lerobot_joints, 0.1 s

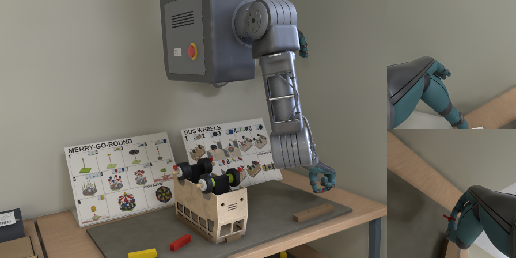R joints -2 14 -47 93 -27 -62 57, 402 -64 60, 3 -10 -99, 100 -1 3, 0, tips 17 37 105, 19 56 108, 7 45 63, -10 42 56. L joints 49 34 -27 125 40 -115 44, 496 190 552, 0 0 -100, -100 0 0, 96, tips 15 12 123, 21 -106 124, 4 -106 125, -13 -107 122. Torso joints 581. Base. Camera -603 -1075 589, 43 88 -19, 89 -45 -6
{"right_j1.pos": -1.6, "right_j2.pos": 13.7, "right_j3.pos": -46.7, "right_j4.pos": 92.6, "right_j5.pos": -27.4, "right_j6.pos": -61.6, "right_j7.pos": 57.1, "right_grip.pos": 0, "right_thumb_x.pos": 17.0, "right_thumb_y.pos": 36.8, "right_thumb_z.pos": 105.0, "right_index_x.pos": 18.8, "right_index_y.pos": 56.1, "right_index_z.pos": 107.6, "right_middle_x.pos": 6.6, "right_middle_y.pos": 44.8, "right_middle_z.pos": 62.7, "right_ring_x.pos": -9.7, "right_ring_y.pos": 42.1, "right_ring_z.pos": 55.9, "left_j1.pos": 49.2, "left_j2.pos": 34.1, "left_j3.pos": -26.8, "left_j4.pos": 125.4, "left_j5.pos": 40.1, "left_j6.pos": -115.0, "left_j7.pos": 44.0, "left_grip.pos": 100, "left_thumb_x.pos": 15.1, "left_thumb_y.pos": 12.0, "left_thumb_z.pos": 123.1, "left_index_x.pos": 21.1, "left_index_y.pos": -105.7, "left_index_z.pos": 124.2, "left_middle_x.pos": 4.0, "left_middle_y.pos": -106.2, "left_middle_z.pos": 125.3, "left_ring_x.pos": -12.5, "left_ring_y.pos": -106.9, "left_ring_z.pos": 121.5, "t1.pos": 581.4, "forward.pos": 0.0, "left.pos": 0.0, "turn_left.pos": 0.0}

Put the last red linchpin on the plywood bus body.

{"right_j1.pos": -5.4, "right_j2.pos": 18.0, "right_j3.pos": -50.5, "right_j4.pos": 104.8, "right_j5.pos": -33.7, "right_j6.pos": -67.2, "right_j7.pos": 53.6, "right_grip.pos": 0, "right_thumb_x.pos": 21.2, "right_thumb_y.pos": 58.2, "right_thumb_z.pos": 91.3, "right_index_x.pos": 23.4, "right_index_y.pos": 35.1, "right_index_z.pos": 91.7, "right_middle_x.pos": 6.6, "right_middle_y.pos": 44.8, "right_middle_z.pos": 62.6, "right_ring_x.pos": -9.7, "right_ring_y.pos": 42.2, "right_ring_z.pos": 55.8, "left_j1.pos": 49.3, "left_j2.pos": 34.0, "left_j3.pos": -26.8, "left_j4.pos": 125.3, "left_j5.pos": 40.1, "left_j6.pos": -115.0, "left_j7.pos": 44.0, "left_grip.pos": 100, "left_thumb_x.pos": 15.1, "left_thumb_y.pos": 12.0, "left_thumb_z.pos": 123.1, "left_index_x.pos": 21.1, "left_index_y.pos": -105.7, "left_index_z.pos": 124.2, "left_middle_x.pos": 4.0, "left_middle_y.pos": -106.2, "left_middle_z.pos": 125.3, "left_ring_x.pos": -12.5, "left_ring_y.pos": -106.9, "left_ring_z.pos": 121.5, "t1.pos": 581.0, "forward.pos": 0.0, "left.pos": 0.0, "turn_left.pos": 0.0}
